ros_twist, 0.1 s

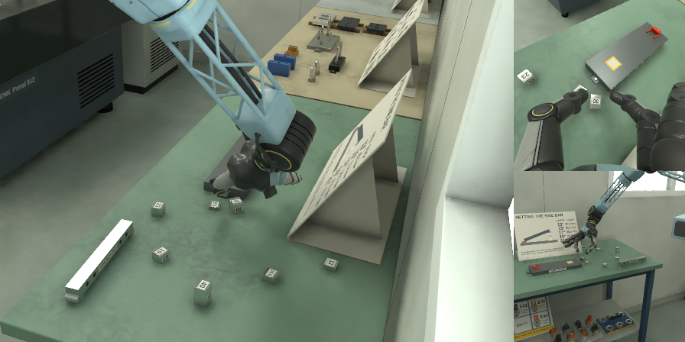R 771 105 72, -21 66 -72, 91 40 10, 37, tips 0 -32 176, 30 123 159, 0 29 178, -30 125 157. Base. Camera 689 -922 709, 10 86 -51, 99 -7 8

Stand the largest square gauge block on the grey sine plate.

twist: {linear: {x: 0.002, y: -0.002, z: -0.011}, angular: {x: 0.00, y: 0.00, z: 0.00}}
gripper: {position: 0.037}
thumb: {thumb_x: 0.000, thumb_y: 0.000, thumb_z: 0.000}
index: {index_x: 0.000, index_y: 0.000, index_z: 0.000}
middle: {middle_x: 0.000, middle_y: 0.000, middle_z: 0.000}
ring: {ring_x: 0.000, ring_y: 0.000, ring_z: 0.000}
cmd_vel: {linear: {x: 0.000, y: 0.000}, angular: {z: 0.00}}
